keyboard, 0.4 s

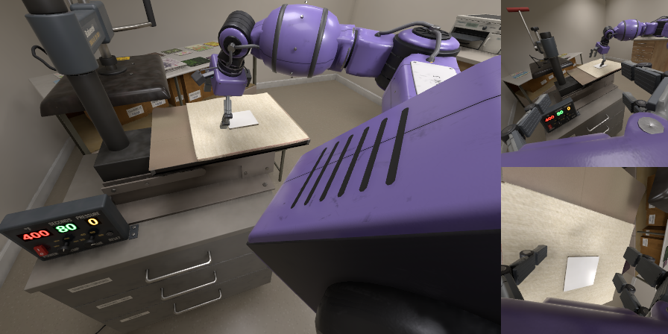R -99 303 613, -29 87 40, -22 -47 86, 128. L -327 146 6, 20 14 97, 98 -6 -20, 128. Camera 1305, 0 67 74, 100 0 0

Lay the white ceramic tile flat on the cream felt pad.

esc
